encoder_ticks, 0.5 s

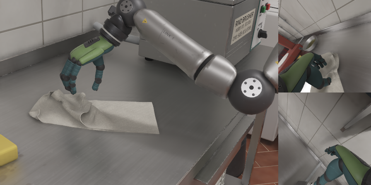R joints 98 16 -68 73 -120 93 -130, 663 -40 1239, 0 0 -100, 100 2 0, 96, tips 15 -12 123, 21 106 124, 4 106 125, -13 107 122, -28 104 102. L joints 36 27 -21 88 7 -87 46, 645 330 915, 2 2 -100, -85 -53 -2, 42, tips 15 -18 125, 21 -75 125, 4 -75 125, -12 -75 121, -27 -77 109. Camera 288 1147 1313, 23 -88 -42, -96 -28 7
3160,2229,1273,2882,682,3103,571,96,15,-12,123,21,106,124,4,106,125,-13,107,122,-28,104,102,2453,2353,1807,3052,2132,1053,2575,42,15,-18,125,21,-75,125,4,-75,125,-12,-75,121,-27,-77,109

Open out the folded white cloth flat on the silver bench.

3160,2229,1273,2883,681,3104,571,96,15,-12,123,21,106,124,4,106,125,-13,107,122,-28,104,102,2417,2460,1870,3159,2350,1080,2358,42,15,-18,125,21,-75,125,4,-75,125,-12,-75,121,-27,-78,109
